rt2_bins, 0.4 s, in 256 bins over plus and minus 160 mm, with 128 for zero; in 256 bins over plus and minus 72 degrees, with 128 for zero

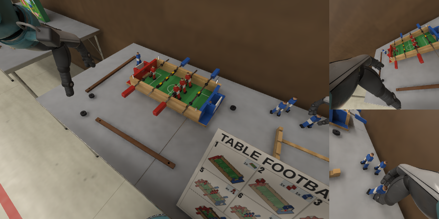R 565 -583 70, 0 0 -100, 100 10 0, 34, tips 15 22 125, 21 71 125, 4 71 126. L 448 244 319, -3 0 -100, -100 0 3, 96, tips 15 12 123, 21 -106 124, 4 -106 125. Base. Camera 160 6 557, 63 5 -77, 8 -100 0

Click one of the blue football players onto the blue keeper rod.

0 128 128 128 128 128 128 195 128 133 128 128 125 128 129 123 128 128 128 128 128 128 128 0 128 128 128 128 128 128 128 128 128 128 128 128
